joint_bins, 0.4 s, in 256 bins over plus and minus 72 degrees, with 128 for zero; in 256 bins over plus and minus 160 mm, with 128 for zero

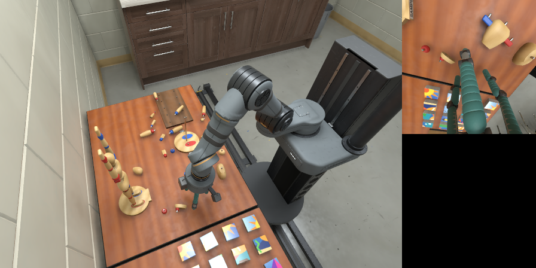R joints 2 -18 32 119 -17 31 46, 553 74 55, 8 -5 -100, -48 -88 1, 79. Torso joints 691. Base. Camera 668 411 920, -23 -56 -79, -93 37 0

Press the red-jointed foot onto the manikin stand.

125 131 140 98 126 149 111 157 128 128 128 128
